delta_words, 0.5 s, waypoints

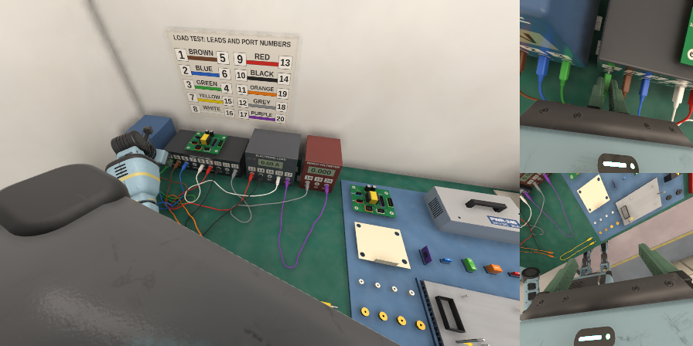R 339 123 117, 0 100 0, 89 0 -46, 110. L -376 565 578, 9 87 49, 98 1 -21, 11. Base. Head 28 47. Camera 616, 0 73 68, 100 0 0

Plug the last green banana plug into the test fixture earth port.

R right 0 L right 2 down 1 away 13 tipaway 0 close 11 B500500500
